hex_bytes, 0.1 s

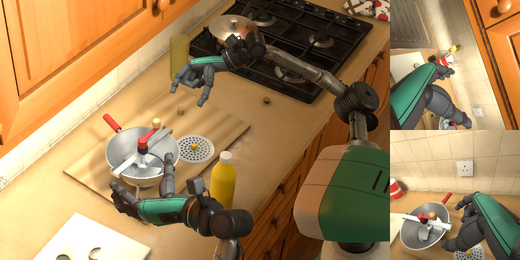R 30 1083 1327, -41 71 -57, -80 1 60, 49, tips 15 3 124, 15 91 126, 6 44 74, -10 40 66, -22 39 59. L -59 892 854, -34 5 94, 85 -41 33, 96, tips 15 12 123, 21 -106 124, 4 -106 125, -13 -107 122, -28 -104 102. Base. Camera 1307, 3 67 74, 100 -5 0

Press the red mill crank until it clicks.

done
